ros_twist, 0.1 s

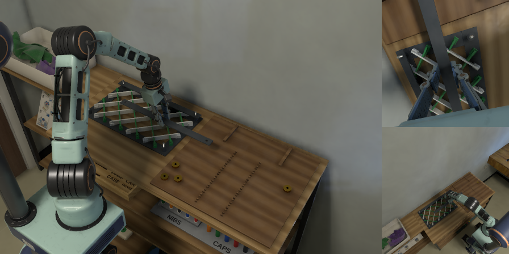R 555 93 94, 16 -6 -99, -99 2 -16, 29. Base. Camera -387 -668 1147, 61 41 -67, 55 -83 0

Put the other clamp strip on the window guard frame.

twist: {linear: {x: -0.105, y: 0.211, z: 0.005}, angular: {x: 0.00, y: 0.00, z: 0.00}}
gripper: {position: 0.000}
cmd_vel: {linear: {x: 0.000, y: 0.000}, angular: {z: 0.00}}
